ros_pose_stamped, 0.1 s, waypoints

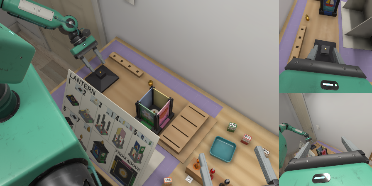R 394 -328 472, 47 88 -7, 88 -47 1, 110. L 384 356 95, 14 -70 -70, -98 -19 0, 53. Camera 145 -396 1035, 28 47 -84, 82 -57 -5
right_pose: {position: {x: 0.3936, y: -0.3282, z: 0.4725}, orientation: {x: -0.626, y: -0.380, z: -0.587, w: 0.347}}
right_gripper: {position: 0.1100}
left_pose: {position: {x: 0.3843, y: 0.3557, z: 0.0949}, orientation: {x: 0.713, y: -0.586, z: 0.298, w: 0.243}}
left_gripper: {position: 0.0526}

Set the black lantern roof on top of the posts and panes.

right_pose: {position: {x: 0.3933, y: -0.3290, z: 0.4724}, orientation: {x: -0.625, y: -0.380, z: -0.587, w: 0.347}}
left_pose: {position: {x: 0.3844, y: 0.3530, z: 0.0856}, orientation: {x: 0.713, y: -0.586, z: 0.298, w: 0.243}}
